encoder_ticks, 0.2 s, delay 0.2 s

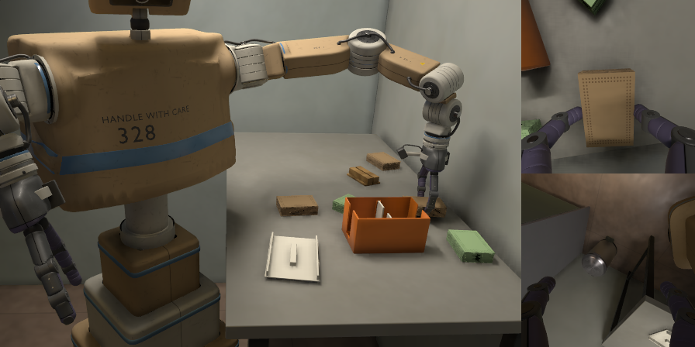R joints 111 67 -82 137 -84 3 2, 376 -311 177, 41 17 -90, -87 38 -33, 126, tips 0 -72 146, 0 72 147. L joints 111 57 -130 64 -73 19 49, 402 562 43, 0 0 -100, -68 74 0, 57, tips 0 37 146, 0 -37 146. Torso joints 439. Base. Camera 865 -462 533, -67 64 -38, 68 73 3
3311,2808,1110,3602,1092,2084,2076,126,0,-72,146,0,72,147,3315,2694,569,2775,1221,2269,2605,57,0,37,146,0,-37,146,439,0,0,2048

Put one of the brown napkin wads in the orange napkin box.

3309,2808,1110,3602,1093,2082,2076,126,0,-73,147,0,71,147,3502,2686,547,2972,1121,2279,2510,40,0,31,145,0,-28,145,440,0,0,2048
